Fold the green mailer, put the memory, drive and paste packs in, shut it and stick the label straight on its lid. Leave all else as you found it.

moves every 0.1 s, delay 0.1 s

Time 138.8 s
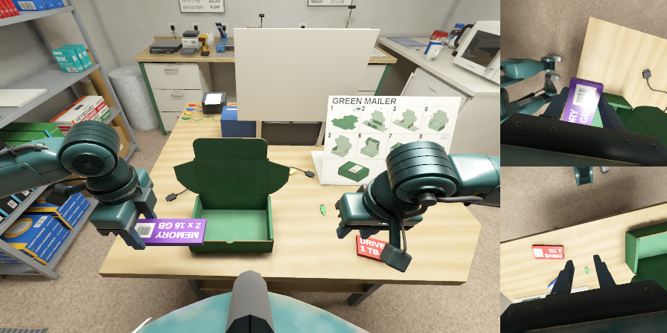C543 R553602306500599517400500501037e625544274 L447602306500600500501500600054e380554275 E500543

L521508537
L525510543
L525510543501499500500
L526512540
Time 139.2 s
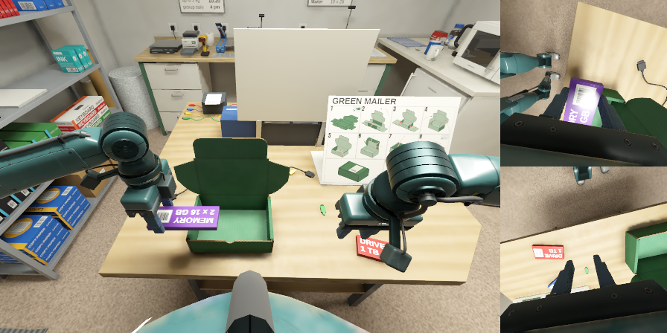C543 R553602305500599517400500501037e625544274 L455606321500600499501501600054e391558289 E500543

L529515537
L533521530
L534528521
L526536513
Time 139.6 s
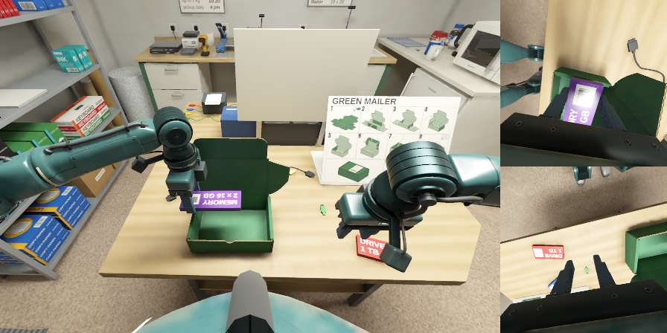C543 R553602306500599517400500501037e625544275 L467612335500600499500501600054e403562297 E500543

L517543508e518517504
L509548503e511517499
L503547501
L500534500
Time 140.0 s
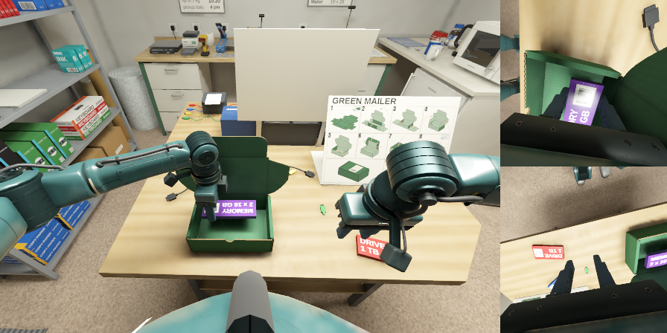C543 R553602306500599517400500501037e625544275 L475630339500600500500500600054e412569300 E500543

L500518499500500500515
L500507500
hold
hold
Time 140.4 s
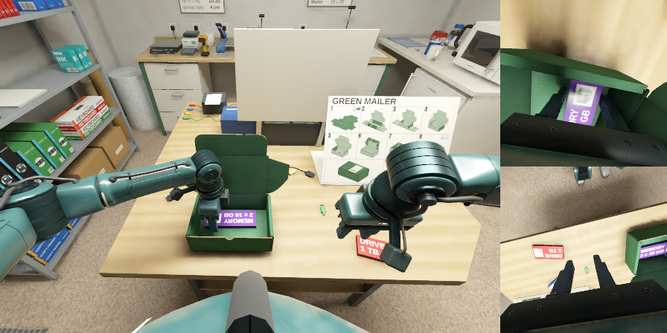C543 R553602306500599517400500501037e625544275 L475640339500600500500500600066e414573298 E500543

R502500501500503500540
R514501505498518500540
R528502509497534501540
R533503511496542501540
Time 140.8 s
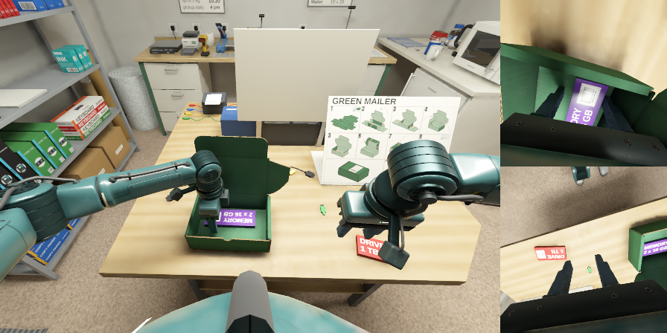C543 R557603307503599515402500520052e627545272 L475640339500600500500500600069e414573298 E500543

R533503512496543502540 L500498500
R533503512497543502533 L500490500
R533504511498542502500 L500479500
R532505511498542503500 L500464500
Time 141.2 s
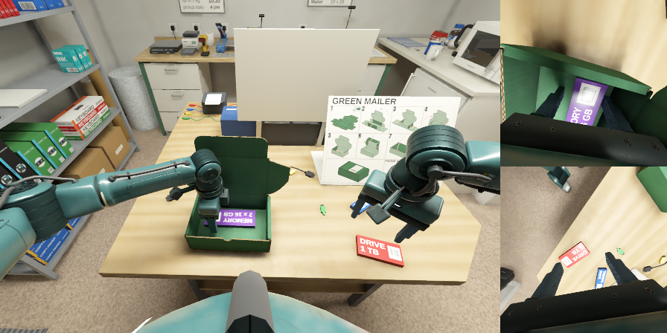C543 R570604312507600507429500570083e629545266 L475638339500600500500500600069e413573298 E500543

R530507512498543504500 L499452500
R528513511499543504500e505499488 L495447499
R526518510500541503500e504499490 L488450496
R524521510501537503500 L472464491
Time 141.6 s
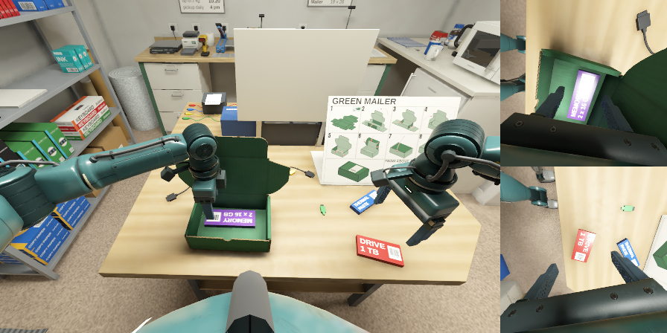C543 R585609317503600500494500600098e632545260 L473616338500600500500500600069e408563300 E500543

R521523508501530502500 L458478486
R512515505500517501500 L450487484
L449490485e460489469
L448492485e462487466
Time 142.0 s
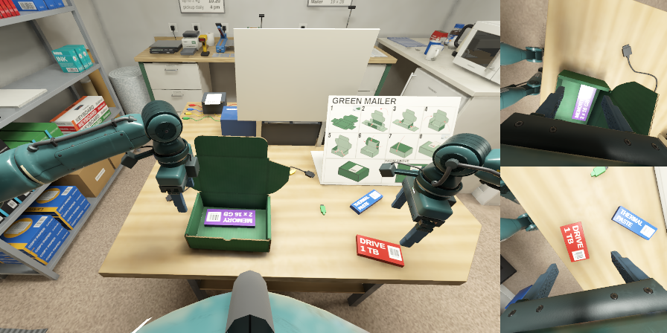C543 R592616320500600499530501595098e632546258 L455607332500600500500500600069e391558289 E500543

L448491485
L448491485
L452493486
L471496492
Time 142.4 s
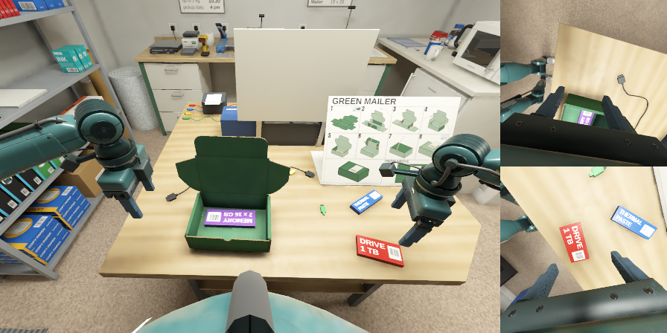C543 R592616320500600500530500595098e632546258 L432603326500600500500500600069e377553272 E500543

L491498497
L500500500
L500500501500500500500
hold
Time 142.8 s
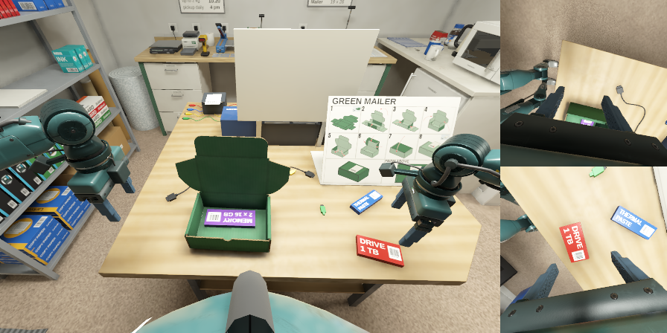C543 R592616320500600500530500595098e632546258 L427602324500600500500500600069e376552270 E500543

L500500500
hold
R498508497
R493521492
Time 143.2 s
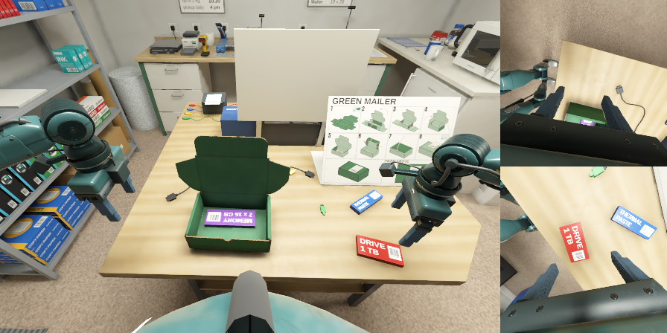C543 R592616320500600500530500595098e632547258 L427602324500600500500500600069e376552270 E500543

R490531489500499500500
R491534490
R494535493
R497536496
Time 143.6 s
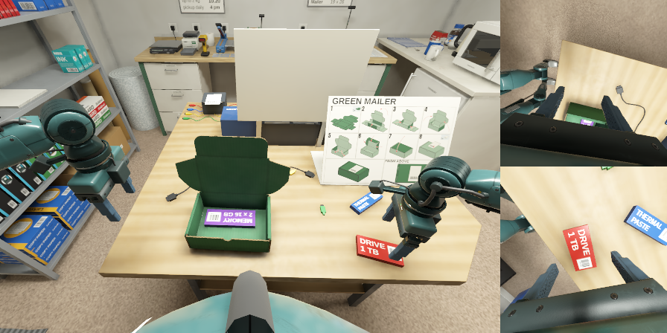C543 R588628316500600500529500596098e632549259 L427602324500600500500500600069e376552270 E500543

R499531499
R500520500501499500500
R500509500
hold
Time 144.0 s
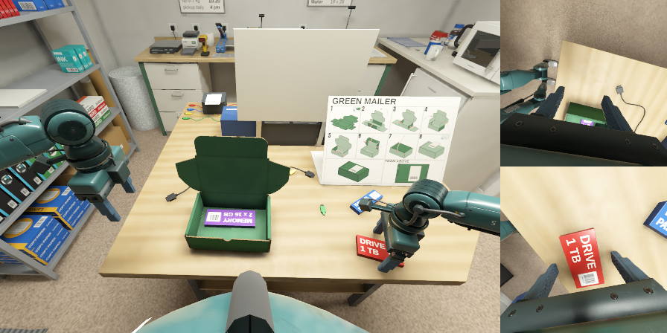C543 R587641315500600500528500596098e630554262 L427602324500600500500500600069e376552270 E500543

R500500500
R500500500500500500460
R500500500500500500460
R500500500500500500460
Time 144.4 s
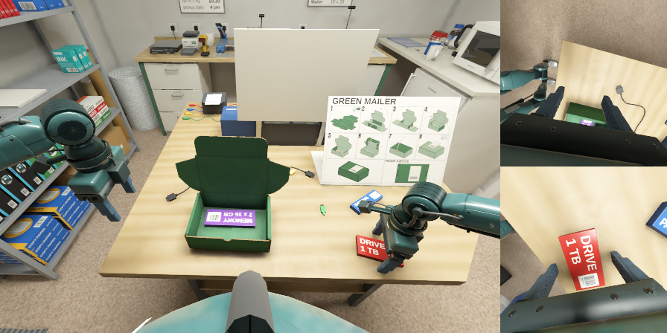C543 R587642315500600500528500596096e630554262 L427602324500600500500500600069e376552270 E500543

R500500500500500500460
R500500500500500500465
hold
hold
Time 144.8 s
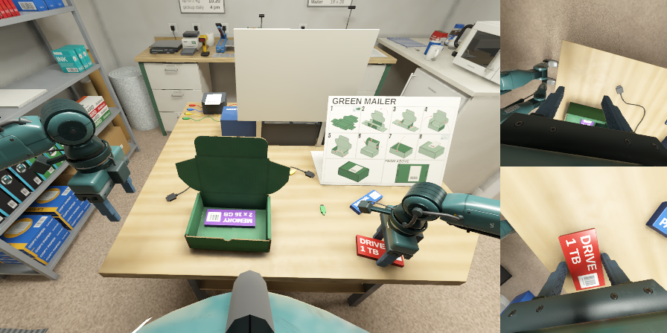C543 R587642315500600500528500596058e630554262 L427602324500600500500500600069e376552270 E500543

hold
hold
hold
R500491500
R500480500
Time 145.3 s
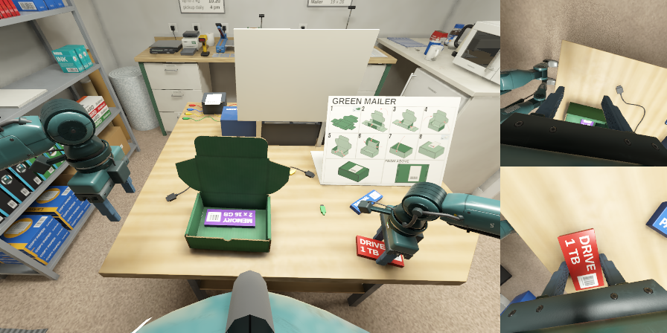C543 R587641315500600500528500596056e631553262 L427602324500600500500500600069e376552270 E500543

R500464500
R496453500
R482455502
R466465505501499500500e495493517
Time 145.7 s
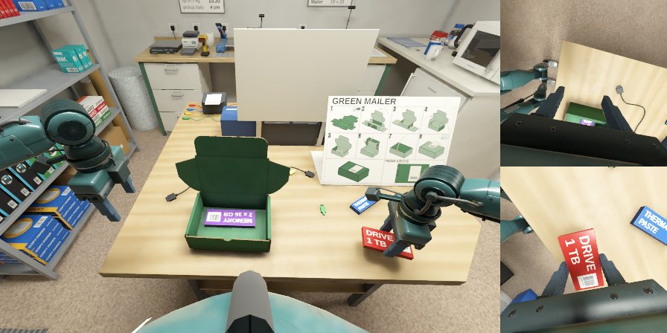C543 R586625316500600501528499596056e632549260 L427602324500600500500500600069e376552270 E500543

R454476507502496499500
R448485508503495499500
R446490509504494499500
R446492509505494499500
